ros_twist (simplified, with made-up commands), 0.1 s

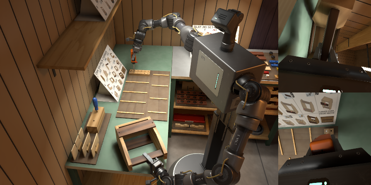R 286 -791 191, 31 -11 -94, -32 -95 0, 42. L 528 75 77, 27 -96 0, 0 0 100, 19. Base. Camera 822 851 1264, -25 -72 -65, -93 36 -3

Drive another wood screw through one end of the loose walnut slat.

right_twist: {linear: {x: 0.000, y: 0.000, z: 0.000}, angular: {x: 0.00, y: 0.00, z: 0.00}}
right_gripper: {position: 0.031}
left_twist: {linear: {x: 0.000, y: 0.000, z: 0.000}, angular: {x: 0.00, y: 0.00, z: 0.00}}
left_gripper: {position: 0.000}
cmd_vel: {linear: {x: 0.000, y: 0.000}, angular: {z: 0.00}}
